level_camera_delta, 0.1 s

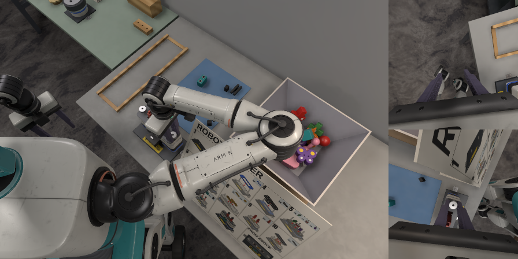R -125 778 348, 0 100 0, -54 0 -84, 24. L -521 781 374, 0 100 0, 76 0 65, 70. Base. Camera 900, -6 90 42, 100 7 0

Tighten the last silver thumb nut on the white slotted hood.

R500500500500552500490 L500500500 B500500500
